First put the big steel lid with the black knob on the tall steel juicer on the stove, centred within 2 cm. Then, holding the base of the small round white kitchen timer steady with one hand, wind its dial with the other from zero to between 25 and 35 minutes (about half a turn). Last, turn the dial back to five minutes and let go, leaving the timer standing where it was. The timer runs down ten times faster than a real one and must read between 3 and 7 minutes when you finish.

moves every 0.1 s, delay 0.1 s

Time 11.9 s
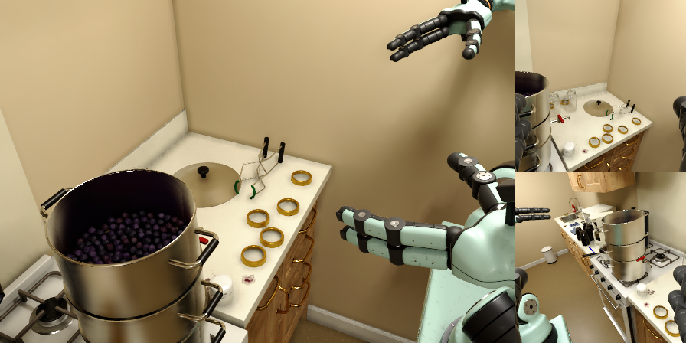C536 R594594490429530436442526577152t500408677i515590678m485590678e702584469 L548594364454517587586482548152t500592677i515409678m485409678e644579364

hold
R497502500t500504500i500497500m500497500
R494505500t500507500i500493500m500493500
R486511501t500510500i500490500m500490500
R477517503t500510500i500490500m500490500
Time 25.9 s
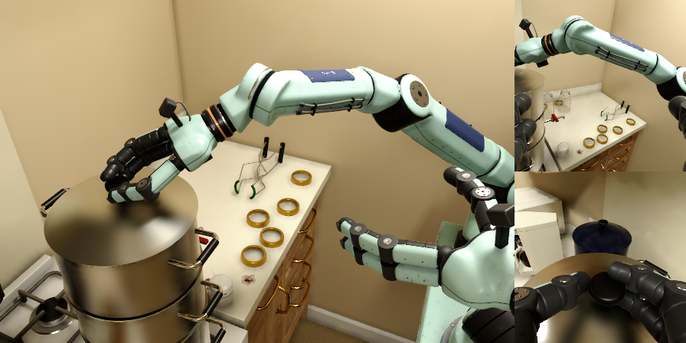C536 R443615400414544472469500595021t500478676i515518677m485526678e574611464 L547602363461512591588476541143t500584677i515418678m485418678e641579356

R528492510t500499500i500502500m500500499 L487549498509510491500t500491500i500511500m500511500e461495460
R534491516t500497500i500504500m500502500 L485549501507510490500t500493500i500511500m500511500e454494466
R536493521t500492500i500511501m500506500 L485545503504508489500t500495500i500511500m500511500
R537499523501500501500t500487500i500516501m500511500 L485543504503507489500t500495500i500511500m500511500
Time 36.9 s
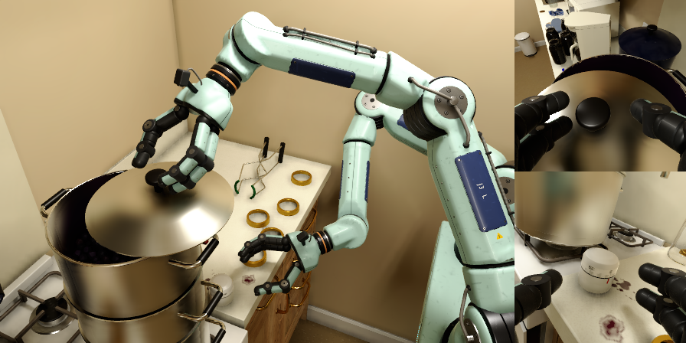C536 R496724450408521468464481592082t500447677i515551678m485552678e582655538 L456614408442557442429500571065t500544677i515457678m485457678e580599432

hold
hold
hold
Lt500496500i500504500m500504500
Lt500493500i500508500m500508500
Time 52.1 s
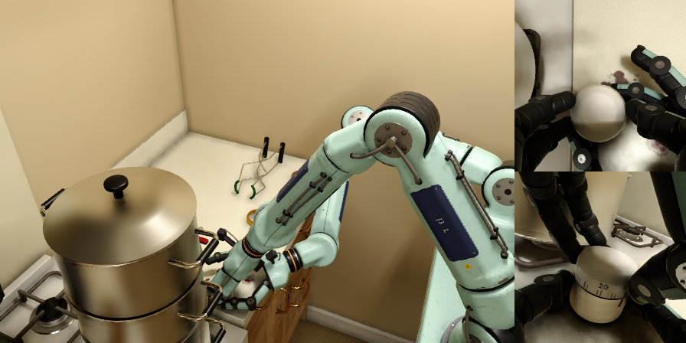C536 R477733443408520468464481591079t500460677i515586678m485538681e572664528 L476725443456587523548501588052t500538676i515465677m485462678e554594402

L499501497499519497500
L499501498498517496500
L499500499499512497500
L499501499500506498500
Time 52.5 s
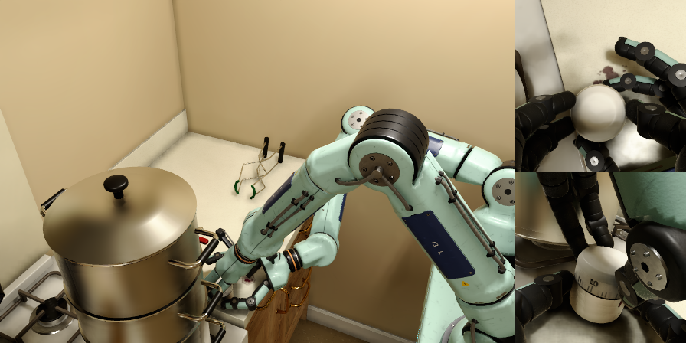C536 R477733443408520468464481591079t500460677i515586678m485538681e572664528 L476725443465589531567501574052t500538676i515465677m485462678e546595389

hold
hold
Lt500485497i500511498m500514497
L500501499t500495499i500504499m500505499
Lt500501500i500499500m500499500
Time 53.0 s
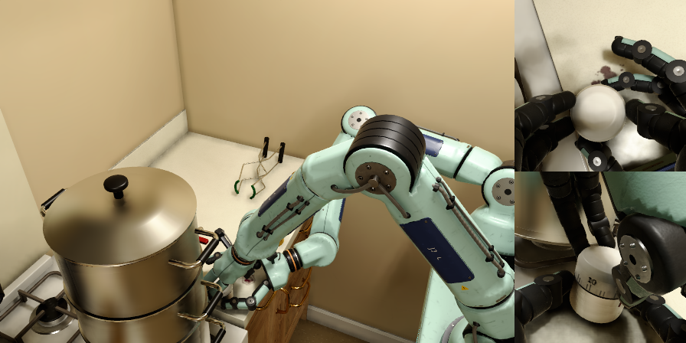C536 R477733443408520468464481591079t500460677i515586678m485538681e572664528 L476725442466589532568500573052t500538676i515465677m485462678e545595387

hold
Li500499500m500499500
Lt500500499i500499500m500499500
Lt500502500i500497500m500497500
Lt500507500i500491501m500492500
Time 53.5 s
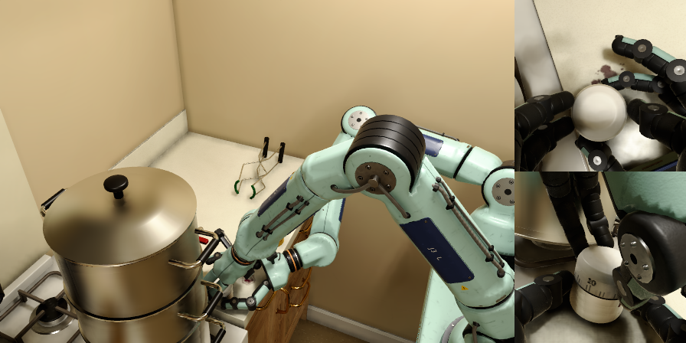C536 R477733443408520468464481591079t500460677i515586678m485538681e572664528 L476726442466589531568500573057t500541676i515462677m485460678e545595388

Lt500509501i500489501m500493500
Lt500507500i500492500m500496500
Lt500502500i500497500
hold
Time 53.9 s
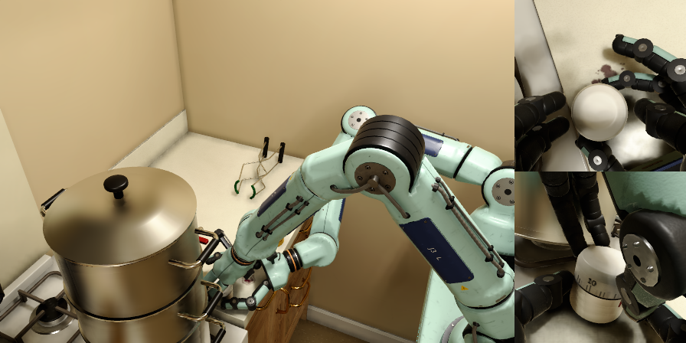C536 R477733443408520468464481591079t500460677i515586678m485538681e572664528 L476726442467589531568500573073t500549676i515453678m485454678e545595388

L500500500500499500500i500501500
L500500501500494501500
L501500501501488502500
L502500502501483502500
L502500501501481502500
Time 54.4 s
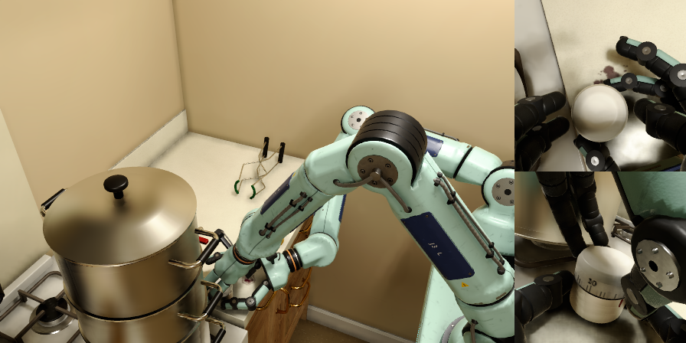C536 R476733443408520468464481591079t500460677i515586678m485538681e572664528 L476726442462588528559500581072t500548676i515453678m485454678e549594395

L501500502501480501500
L501500502500480501500
L500500502499480501500
L500500502499480501500
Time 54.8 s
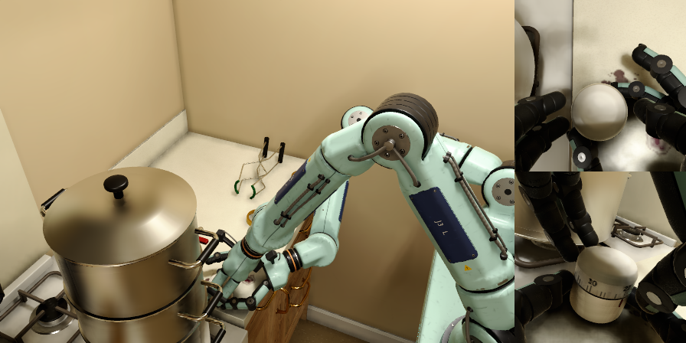C536 R476733443408520468464481591079t500460677i515586678m485538681e572664528 L476726443454587517534499594072t500548676i515453678m485454678e560595412

L500500502499481501500
L500499502500484501500
L500499501500490500500
hold
